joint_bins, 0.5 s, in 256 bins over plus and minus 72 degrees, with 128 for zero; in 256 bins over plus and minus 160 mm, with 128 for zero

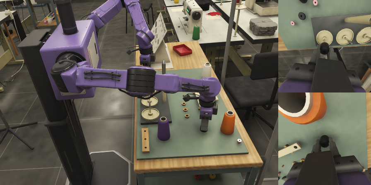R joints 98 27 53 68 91 74 -151, 606 -216 842, 0 0 -100, -28 -96 0, 30. L joints 122 39 57 127 81 78 -140, 374 110 949, 0 0 -100, -28 -96 0, 30. Torso joints 757. Base. Camera 343 -995 1589, -2 82 -57, 100 -3 -8

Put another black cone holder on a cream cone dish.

128 128 128 128 128 128 128 53 126 127 127 128 126 126 130 55 128 128 128 128
